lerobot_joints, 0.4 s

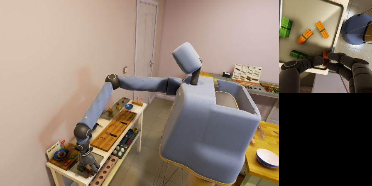R joints 92 -12 -112 87 -67 7 0, 596 310 19, -6 -1 -100, -99 -15 6, 8, tips 0 -16 159, 15 14 160, -15 14 161. Torso joints 777. Base. Camera 74 839 994, 30 -84 -46, -93 -36 5
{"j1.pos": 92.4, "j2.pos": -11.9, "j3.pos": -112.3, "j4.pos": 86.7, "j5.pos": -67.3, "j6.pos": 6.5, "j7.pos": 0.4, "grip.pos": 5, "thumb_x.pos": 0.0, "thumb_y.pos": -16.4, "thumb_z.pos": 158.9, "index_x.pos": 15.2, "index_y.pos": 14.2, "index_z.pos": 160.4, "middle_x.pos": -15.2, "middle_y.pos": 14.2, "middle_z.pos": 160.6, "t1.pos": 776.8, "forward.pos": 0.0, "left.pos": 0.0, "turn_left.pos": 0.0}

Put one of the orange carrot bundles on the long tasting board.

{"j1.pos": 94.8, "j2.pos": -8.3, "j3.pos": -110.4, "j4.pos": 91.7, "j5.pos": -69.0, "j6.pos": 7.3, "j7.pos": 2.9, "grip.pos": 0, "thumb_x.pos": 0.0, "thumb_y.pos": -11.6, "thumb_z.pos": 156.2, "index_x.pos": 15.2, "index_y.pos": 11.4, "index_z.pos": 159.2, "middle_x.pos": -15.2, "middle_y.pos": 11.0, "middle_z.pos": 158.7, "t1.pos": 775.5, "forward.pos": 0.0, "left.pos": 0.0, "turn_left.pos": 0.0}
